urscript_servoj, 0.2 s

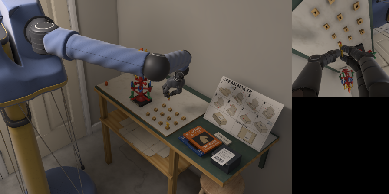R joints 88 58 -109 99 -51 14 -24, 750 -322 173, 3 45 -89, -91 37 15, 0, tips 0 -9 176, 15 12 178, -15 10 177. Torso joints 893. Base. Camera -224 -1682 1300, 42 71 -57, 86 -51 -1
servoj([1.5292, 1.0172, -1.8945, 1.7234, -0.8921, 0.2501, -0.4237])
rq_move(255)
set_thumb([0.000, -0.009, 0.176])
set_index([0.015, 0.012, 0.178])
set_middle([-0.015, 0.010, 0.177])
set_torso([0.893])
set_base([0.000, 0.000, 0.0000])

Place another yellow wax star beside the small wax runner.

servoj([1.5133, 1.0657, -1.8469, 1.8882, -0.8417, 0.0521, -0.1208])
set_thumb([0.000, 0.002, 0.170])
set_index([0.015, 0.002, 0.174])
set_middle([-0.015, 0.003, 0.174])
set_base([0.000, 0.000, -0.0002])
